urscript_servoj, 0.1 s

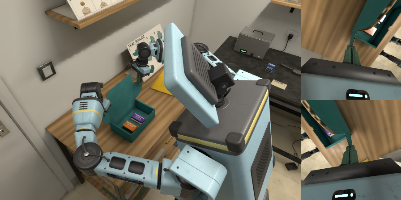R joints 118 33 -86 79 97 -86 -29, 598 -170 1002, 5 19 -98, 97 -25 0, 2. L joints 114 29 -80 80 92 -88 -24, 593 133 1001, 6 -21 -98, -96 -26 0, 2. Torso joints 423. Base. Camera 1 549 1802, 40 -57 -72, -81 -58 1
servoj([2.0565, 0.5792, -1.4995, 1.3788, 1.6914, -1.5016, -0.5142]) # right
rq_move(251) # right
servoj([1.9876, 0.5123, -1.3915, 1.3933, 1.6102, -1.5367, -0.4230]) # left
rq_move(251) # left
set_torso([0.423])
set_base([0.000, 0.000, 0.0000])

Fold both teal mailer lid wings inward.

servoj([2.0927, 0.5922, -1.5397, 1.4259, 1.6885, -1.4661, -0.3160]) # right
rq_move(255) # right
servoj([2.0155, 0.5205, -1.4210, 1.4364, 1.5979, -1.5102, -0.2217]) # left
rq_move(254) # left
set_torso([0.420])
set_base([0.000, 0.000, -0.0004])
